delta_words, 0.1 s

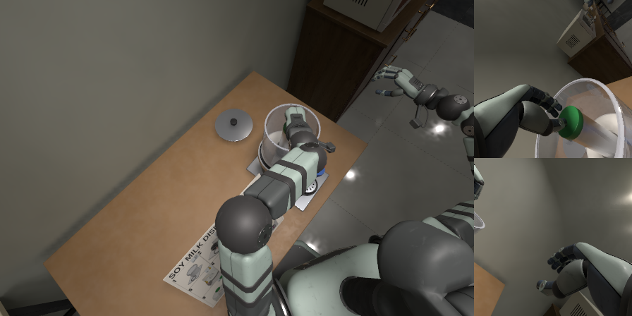R 428 622 524, -54 70 48, -45 -71 54, 32, tips 12 16 104, 18 62 105, 4 61 105, -10 62 102. L 163 667 415, 0 95 31, -2 31 -95, 11, tips 13 -24 105, 20 -49 106, 5 -46 106, -8 -34 55. Base. Camera 1030, -2 91 41, 100 3 0

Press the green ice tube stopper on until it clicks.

R right 0 open 1t500499500i500500500m500500500r500500500 L right 0 tipaway 0 close 11t500494499i500507500m500504500r500500500 B500500500
